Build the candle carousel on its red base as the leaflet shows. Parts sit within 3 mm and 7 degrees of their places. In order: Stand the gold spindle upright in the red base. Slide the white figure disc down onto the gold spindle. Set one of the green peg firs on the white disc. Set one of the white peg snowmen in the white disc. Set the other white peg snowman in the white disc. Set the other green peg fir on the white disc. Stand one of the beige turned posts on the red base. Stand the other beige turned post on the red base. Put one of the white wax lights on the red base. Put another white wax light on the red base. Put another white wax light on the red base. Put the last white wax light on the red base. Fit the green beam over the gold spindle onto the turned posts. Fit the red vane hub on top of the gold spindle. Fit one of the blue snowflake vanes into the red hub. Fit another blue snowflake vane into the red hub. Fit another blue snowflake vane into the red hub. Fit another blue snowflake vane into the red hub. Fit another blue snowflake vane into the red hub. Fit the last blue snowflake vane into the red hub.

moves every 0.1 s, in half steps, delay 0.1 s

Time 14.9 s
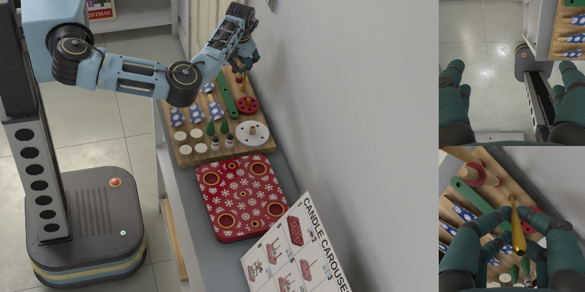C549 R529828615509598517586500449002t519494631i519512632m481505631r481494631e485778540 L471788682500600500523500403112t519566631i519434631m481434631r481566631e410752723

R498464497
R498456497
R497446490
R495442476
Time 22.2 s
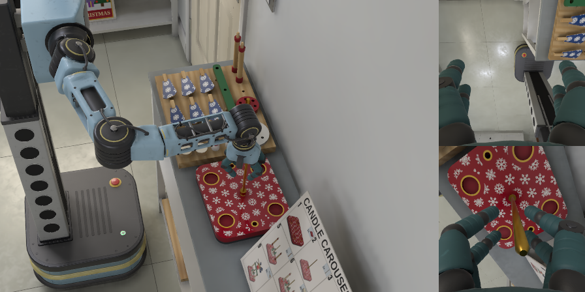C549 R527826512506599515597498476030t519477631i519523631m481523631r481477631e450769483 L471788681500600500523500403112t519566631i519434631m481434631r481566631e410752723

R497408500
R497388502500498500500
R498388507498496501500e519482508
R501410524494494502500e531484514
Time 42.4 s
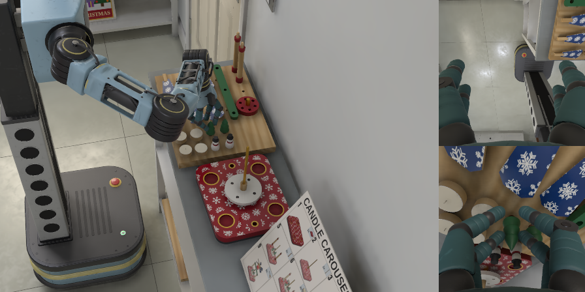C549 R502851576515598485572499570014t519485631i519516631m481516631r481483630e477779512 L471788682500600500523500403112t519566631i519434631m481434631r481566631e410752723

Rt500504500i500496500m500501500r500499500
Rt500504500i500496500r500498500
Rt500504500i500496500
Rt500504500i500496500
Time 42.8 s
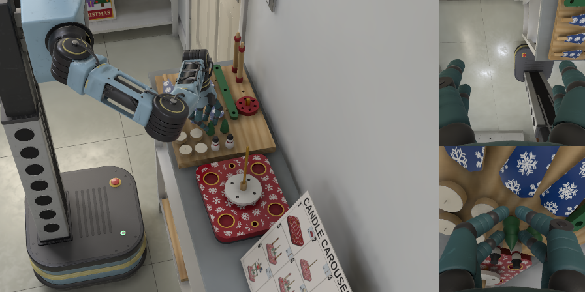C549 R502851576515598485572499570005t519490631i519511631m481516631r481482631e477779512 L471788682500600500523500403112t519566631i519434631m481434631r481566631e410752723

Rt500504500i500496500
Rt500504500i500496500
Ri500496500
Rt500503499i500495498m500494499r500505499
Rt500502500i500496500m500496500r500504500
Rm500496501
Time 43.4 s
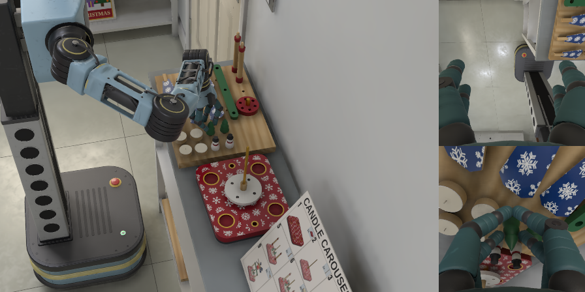C549 R502851576515598485572499570000t519494631i519508631m481516631r481482631e477779512 L471788682500600500523500403112t519566631i519434631m481434631r481566631e410752723

Rt500503498i500495498m500497499r500502499
Rt500504498i500494497m500496498r500504499
R499494498t500504498
R499484498
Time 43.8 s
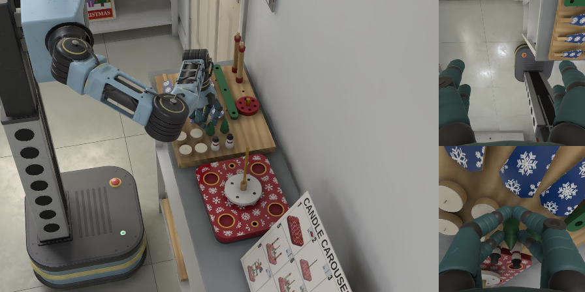C549 R502851576515598485572499570000t519494631i519507632m481514631r481483631e477779512 L471788682500600500523500403112t519566631i519434631m481434631r481566631e410752723

R499468498
R499452498500502500500
R502436489500506500500t500503498i500495497
R508422474500510500500
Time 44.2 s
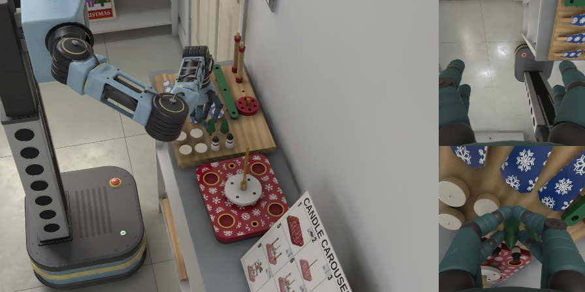C549 R503847576515598485572499569000t519494631i519507632m481514631r481483631e477777511 L471788682500600500523500403112t519566631i519434631m481434631r481566631e410752723

R517422450498516501500e485462464
R526438422498522501500t500503499i500496498e474466452
R534458402498528501500e461472439
R537474387498532501500e455482441
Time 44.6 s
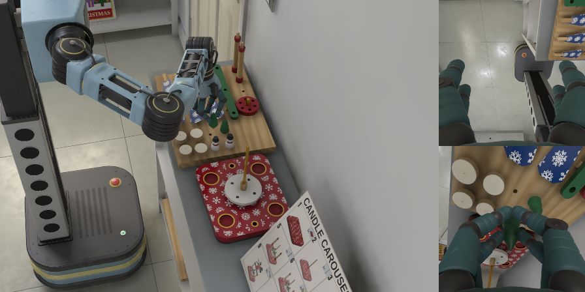C549 R505835569513598484577500564000t519494631i519507631m481514631r481483631e475772505 L471788682500600500523500403112t519566631i519434631m481434631r481566631e410752723

R539482380498532501500e453486445
R541486379497534500500t500502499e453488448
R541488379499534498500e457488457
R541492379499532498500
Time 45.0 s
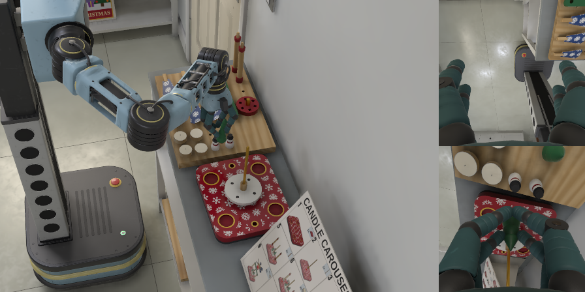C549 R512831550510598482588500548000t519494631i519507631m481514631r481483631e467769495 L471788681500600500523500403112t519566631i519434631m481434631r481566631e410752724

R539500385499528498500
R532518400498522501500i500496498
R523530427498516501500
R512536456497510500500
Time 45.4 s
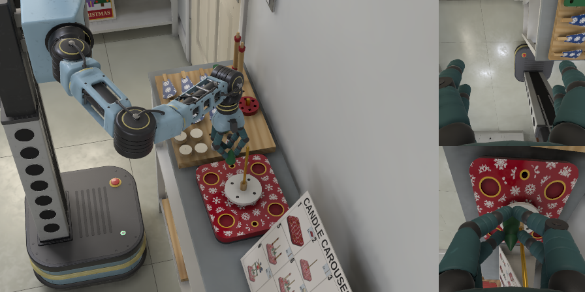C549 R519831531506598480594500533000t519494631i519507631m481514631r481483631e460768489 L471788681500600500523500403112t519566631i519434631m481434631r481566631e410752723

R504530479499506498500
hold
hold
hold
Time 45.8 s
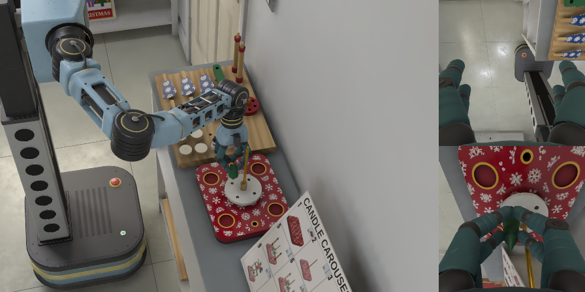C549 R521837525505598479596501528000t519494631i519507631m481514631r481483631e459769489 L471788681500600500523500403112t519566631i519434631m481434631r481566631e410752723

R498500501
hold
Rt500502499
R498502501
R497506502
R497510502
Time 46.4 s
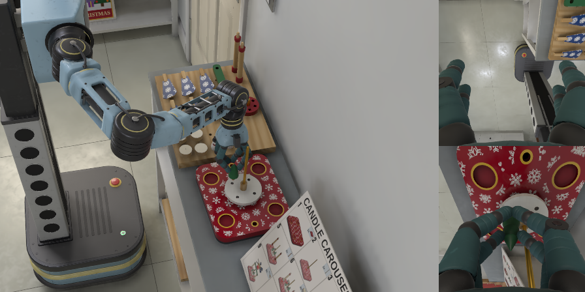C549 R521837525505598479596501528000t519494631i519507631m481514631r481483631e460769489 L471788681500600500523500403112t519566631i519434631m481434631r481566631e410752723

R496512501
R497514500i500497499
R497514500
R498514501
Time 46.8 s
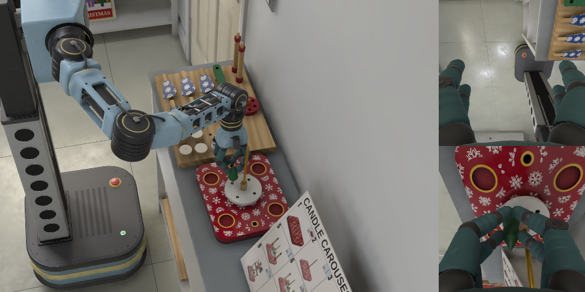C549 R520840526505598479596501528000t519494631i519507631m481514631r481483631e460770489 L471788681500600500523500403112t519566631i519434631m481434631r481566631e410752723

R498512501i500497498
R500512500
R499512498
R497514500
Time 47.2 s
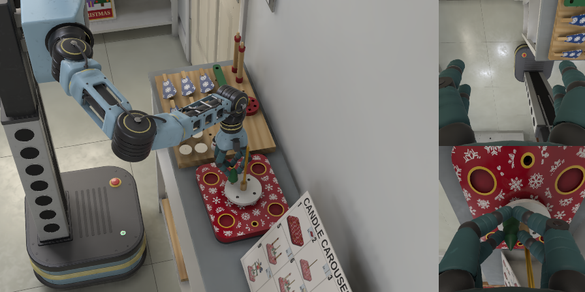C549 R521842526505598479596501528000t519494631i519507630m481514631r481483631e460770489 L471788681500600500523500403112t519566631i519434631m481434631r481566631e410752723

R497512500
R497508500
hold
hold
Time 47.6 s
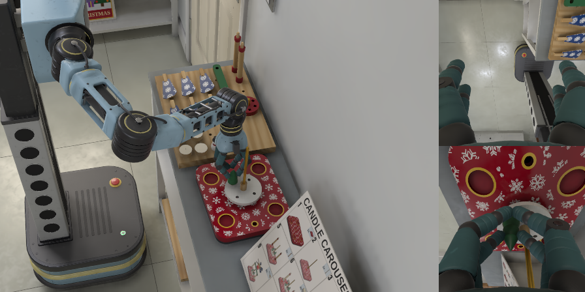C549 R521844526505598479596501528000t519494631i519508630m481514631r481483631e460771490 L471788681500600500523500403112t519566631i519434631m481434631r481566631e410752723

R498500501
hold
hold
hold
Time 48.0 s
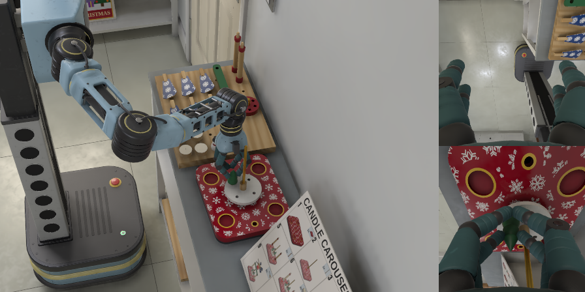C549 R521844526505598479596501528000t519494631i519508630m481514631r481483631e460771490 L471788681500600500523500403112t519566631i519434631m481434631r481566631e410752723

hold
Ri500496499
R498498501
hold
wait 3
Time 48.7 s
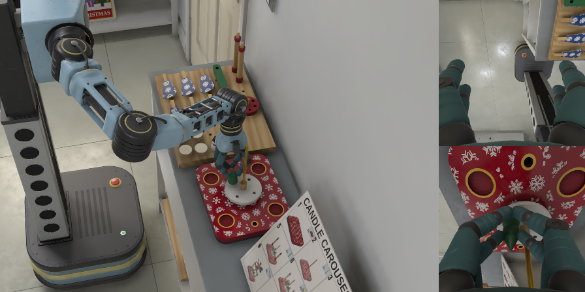C549 R521844526505598479596501528000t519494631i519507631m481514631r481483631e460771490 L471788681500600500523500403112t519566631i519434631m481434631r481566631e410752723

Rt500501499i500497498
Rt500496500i500503499m500500499r500501499
Rt500487501i500512501m500505500r500497500
Rt500482501i500517501m500508500r500494500
Rm500508500
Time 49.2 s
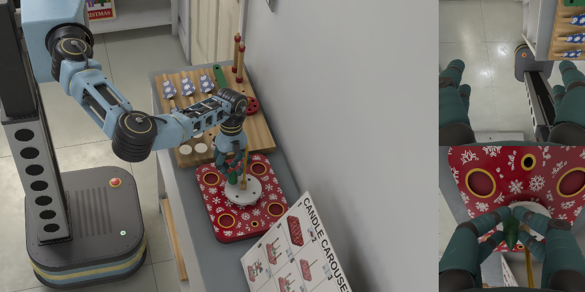C549 R521844526505598479596501528005t519489631i519511630m481516631r481482631e460771490 L471788681500600500523500403112t519566631i519434631m481434631r481566631e410752723

Ri500508500
Rt500498500m500502500
hold
hold
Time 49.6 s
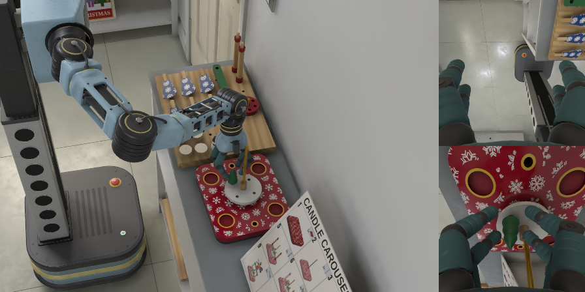C549 R521844526505598479596501528032t519476631i519524631m481523631r481477631e460771490 L471788681500600500523500403112t519566631i519434631m481434631r481566631e410752723

Rt500501500i500499500
R497496500
R497486500
R498470501
R500446503500506500500
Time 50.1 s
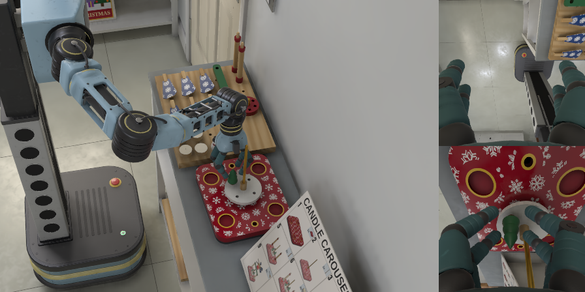C549 R521843526505598479596501528031t519476631i519524631m481523631r481477631e460771490 L471788681500600500523500403112t519566631i519434631m481434631r481566631e410752723

R500430510500514500500
R503430528500526500500
R503444548500540500500
R508466570500556500500e553494547
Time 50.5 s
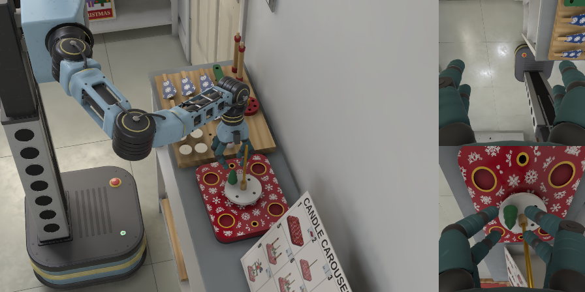C549 R521834527504598479598501522031t519477631i519523631m481523631r481477631e461769490 L471788681500600500523500403112t519566631i519434631m481434631r481566631e410752723

R507484582498570501500
R509496588500578500500
R508502587500582500500
R507506582502584499500
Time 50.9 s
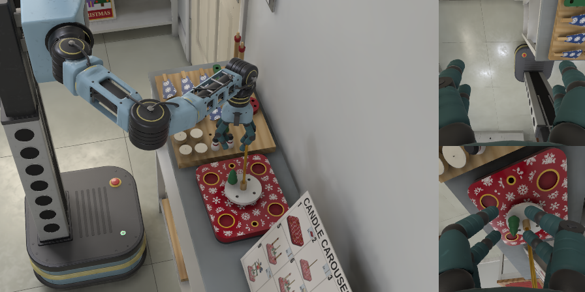C549 R522830540496598479599501485031t519477631i519523631m481523631r481477631e470769498 L471788681500600500523500403112t519566631i519434631m481434631r481566631e410752723

R508508580500584500500
R508512580499582498500
R505522576499578498500e533512560
R503540563500572497500
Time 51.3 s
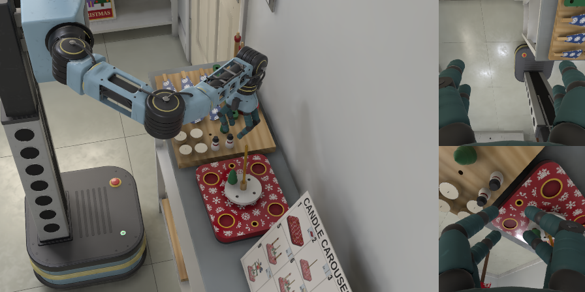C549 R524831554486598483581501441031t519477631i519523631m481523631r481477631e477771509 L471788681500600500523500403112t519566631i519434631m481434631r481566631e410752723

R502552546500560497500
R501554527502544499500
R500544510502526499500
R500526503502514499500
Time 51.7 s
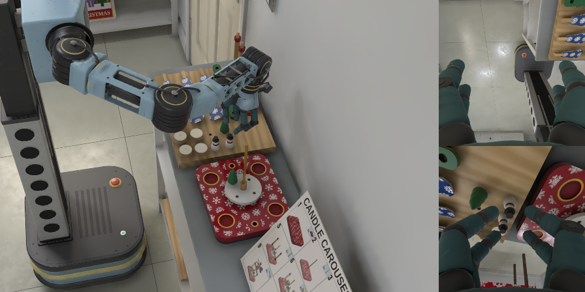C549 R525839563482598488554500416031t519477631i519523631m481523631r481477631e480775516 L471788682500600500523500403112t519566631i519434631m481434631r481566631e410752723

hold
hold
R497500500
hold
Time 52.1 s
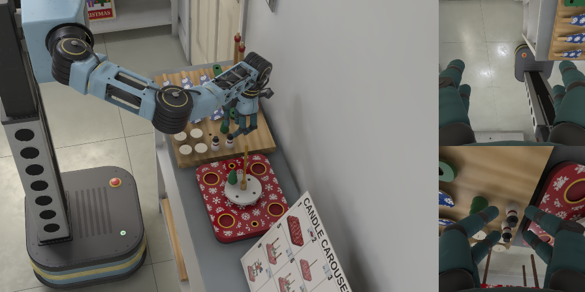C549 R525842564482598490549500413031t519477631i519523631m481523631r481477631e480776516 L471788682500600500523500403112t519566631i519434631m481434631r481566631e410752723

hold
R498506497
R498516497
R498532497
R498546497
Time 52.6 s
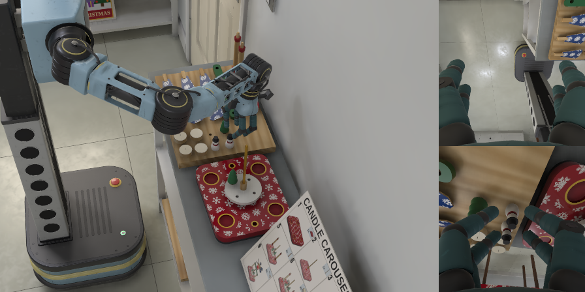C549 R525844563481598490549500413031t519477631i519523631m481523631r481477631e480777516 L471788682500600500523500403112t519566631i519434631m481434631r481566631e410752723

R498550497
R498542497
R497528500
hold
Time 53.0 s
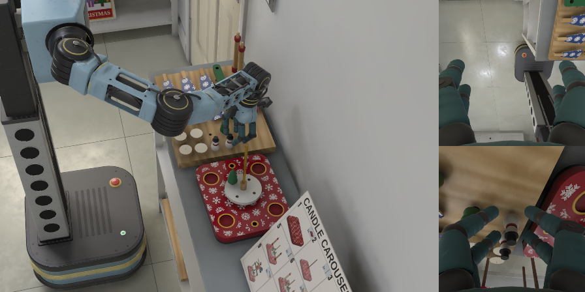C549 R525852563481598490549500413031t519477631i519523631m481523631r481477631e480780518 L471788682500600500523500403112t519566631i519434631m481434631r481566631e410752723

hold
hold
Rt500502500i500499500r500501500
Rt500506500i500495500m500496500r500505500
hold
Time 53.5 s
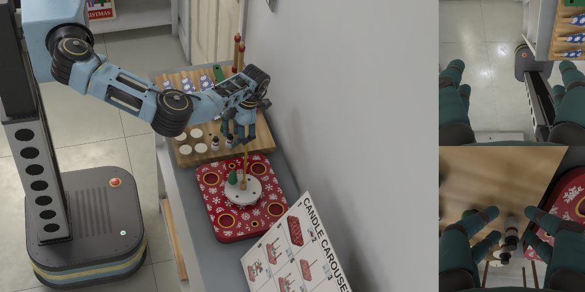C549 R524853563482598490549500413029t519478631i519523631m481523631r481477631e480781518 L471788682500600500523500403112t519566631i519434631m481434631r481566631e410752723

Rt500506500i500495500m500496500r500505500
Rt500506500i500495500m500496500r500505500
Rt500506500i500495500m500496500r500505500
Rt500506499i500495500m500496500r500505500
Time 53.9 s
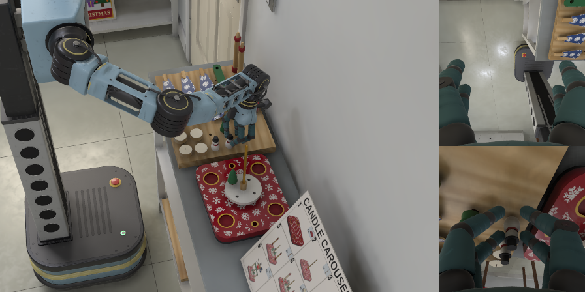C549 R524853563482598490549500413015t519486631i519517631m481518631r481484631e480781518 L471788682500600500523500403112t519566631i519434631m481434631r481566631e410752723

Rt500506499i500495500m500496500r500505500
Rt500505500i500495500m500501500r500499500
Rt500504500i500495500r500499500
Rt500504500i500495500
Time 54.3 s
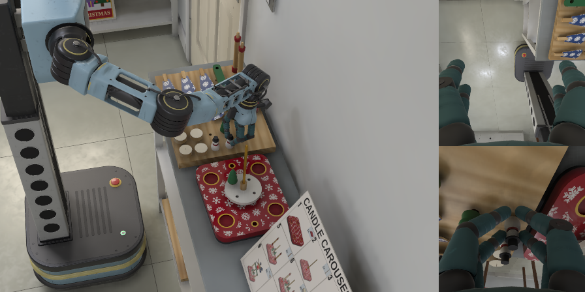C549 R524853563482598490549500413002t519492631i519511631m481517631r481485632e480781518 L471788682500600500523500403112t519566631i519434631m481434631r481566631e410752723

Ri500495500
Rt500501500i500498499m500498500r500503499
Rt500504498i500493497m500492498r500509497
Rt500502500i500496500m500495500r500506500
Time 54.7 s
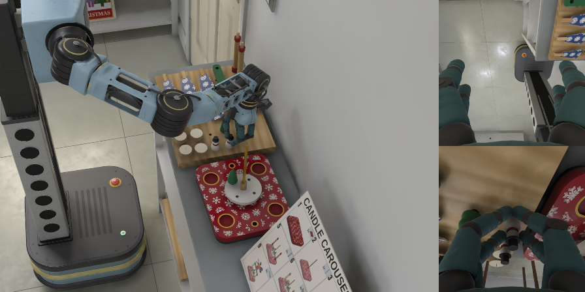C549 R524853563482598490549500413000t519494631i519508631m481517631r481485631e480781518 L471788682500600500523500403112t519566631i519434631m481434631r481566631e410752723

Rt500502499i500496499m500497499r500503499
Rt500503498i500494497m500496498r500505498
Rt500504498i500494497
hold
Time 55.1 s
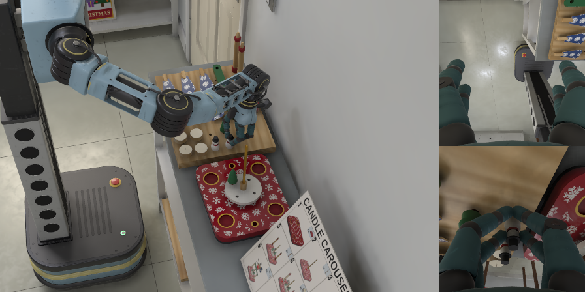C549 R524853563482598490549500413000t519495631i519507631m481517631r481486631e480781518 L471788682500600500523500403112t519566631i519434631m481434631r481566631e410752723

hold
R499492498
R499482498
R499466498t500503499i500495498
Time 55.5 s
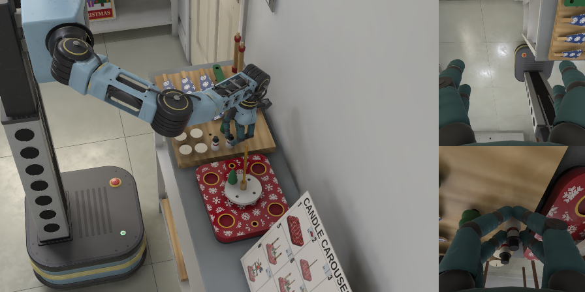C549 R525852563482598490549500413000t519495631i519507631m481517631r481487631e480781518 L471788682500600500523500403112t519566631i519434631m481434631r481566631e410752723

R499450498i500496498
R500432490499502498500
R504416479499506498500e498462481
R513416458499510498500t500502499
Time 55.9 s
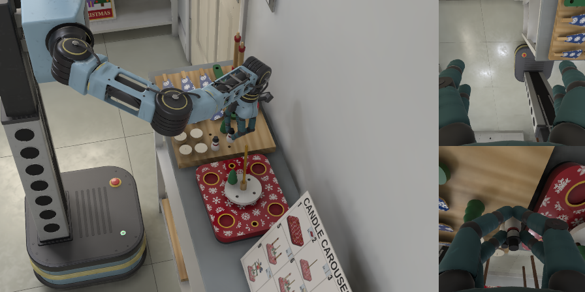C549 R525844562482598490548500412000t519495631i519507631m481517631r481487631e480778516 L471788682500600500523500403112t519566631i519434631m481434631r481566631e410752723

R521430431499514498500
R530452407499516498500
R538466391499518498500
R541476381499518498500
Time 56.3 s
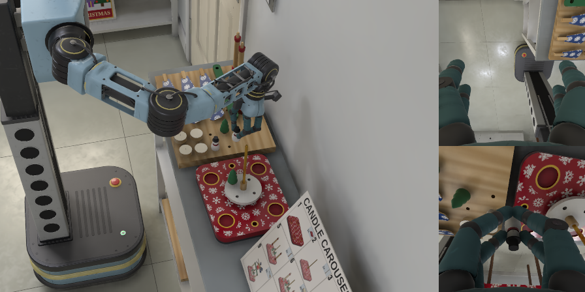C549 R529833551483598491541499409000t519495631i519507631m481517631r481487631e478772510 L471788682500600500523500403112t519566631i519434631m481434631r481566631e410752723

R539480380499518498500i500496498
R536494392499516498500
R529514413497512500500
R518530441497508500500
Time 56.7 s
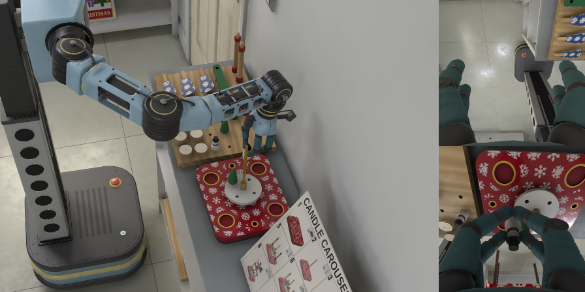C549 R536830532482598493532499405000t519495631i519507631m481517631r481487631e475771506 L471788681500600500523500403112t519566631i519434631m481434631r481566631e410752723

R509536466
R504530485498504497500
R499516496499502498500
hold
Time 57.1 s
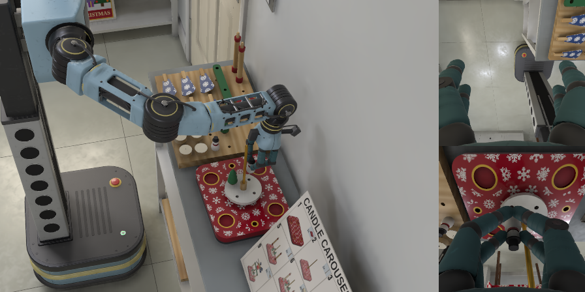C549 R538836526482598492529498404000t519495631i519507631m481517631r481487631e475773506 L471788681500600500523500403112t519566631i519434631m481434631r481566631e410752723

R497500500
hold
Rt500502499
R496500501499500498500
R495504504
R494508505496500498500i500497498e501496502
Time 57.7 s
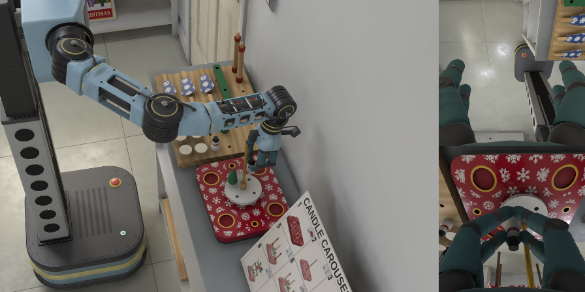C549 R538836526482598492529497404000t519495631i519507631m481517631r481487631e475773506 L471788681500600500523500403112t519566631i519434631m481434631r481566631e410752723

R495510504
R497510502t500501499
R498510501
R497512500
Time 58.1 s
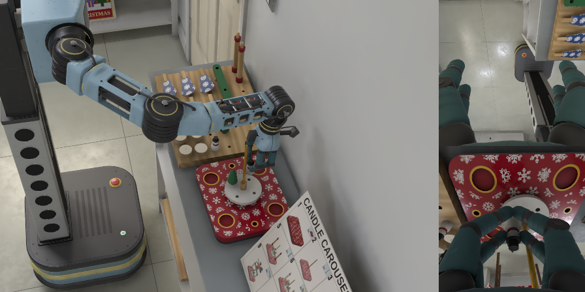C549 R538838526483598490529495404000t519495631i519508630m481517631r481487631e475773506 L471788681500600500523500403112t519566631i519434631m481434631r481566631e410752723

R497512500t500502499
R497512500
R497512500
R497514500
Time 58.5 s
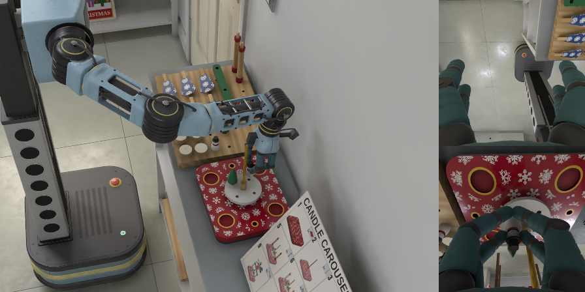C549 R538840526483598490529495404000t519494630i519508630m481517631r481487631e475774507 L471788681500600500523500403112t519566631i519434631m481434631r481566631e410752723

R499514498i500496499
R499514498
R497512500
R498512501
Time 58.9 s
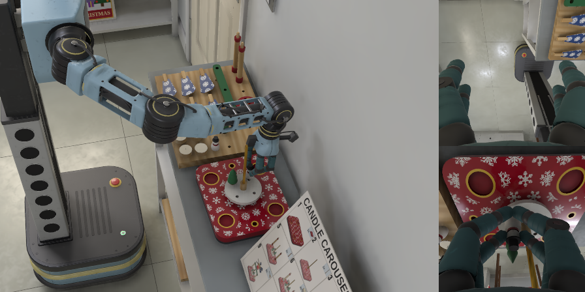C549 R538843526483598490528495404000t519494630i519507631m481517631r481487631e476775507 L471788681500600500523500403112t519566631i519434631m481434631r481566631e410752723

R498512501
R498512501
hold
hold
